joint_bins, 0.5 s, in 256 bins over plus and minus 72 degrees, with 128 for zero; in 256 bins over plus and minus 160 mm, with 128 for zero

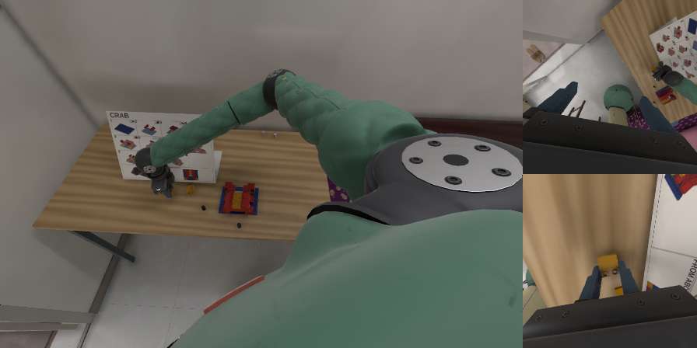R joints 68 28 -102 92 68 -69 11, 728 -44 754, 0 0 -100, 85 -52 0, 30. L joints 109 57 -94 107 103 -98 50, 734 325 1314, 0 0 -100, 0 -100 0, 110. Torso joints 803. Head -39 54. Camera 123 -42 1551, 44 -37 -82, -63 -78 1

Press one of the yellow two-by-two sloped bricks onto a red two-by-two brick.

130 150 126 151 124 128 139 3 128 128 128 128 128 128 128 255 128 128 128
